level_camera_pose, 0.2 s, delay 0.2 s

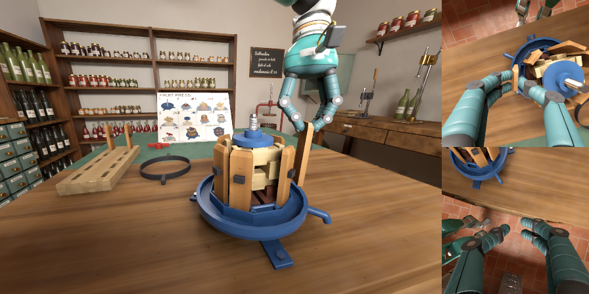R 334 39 122, -22 92 33, 86 3 51, 17, tips 0 -18 146, 12 17 147, -12 17 147. L 159 48 303, -1 98 -22, -99 1 11, 5, tips 0 10 145, 12 -12 146, -12 -11 146. Base. Head 24 17. Camera 242, 0 30 96, 100 0 0
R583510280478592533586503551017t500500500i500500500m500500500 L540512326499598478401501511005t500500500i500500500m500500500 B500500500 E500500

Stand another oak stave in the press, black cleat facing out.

R583510280477592533586503551017t500501500 L539512326499598478401501510000t500486493i500511495m500511496 E499500
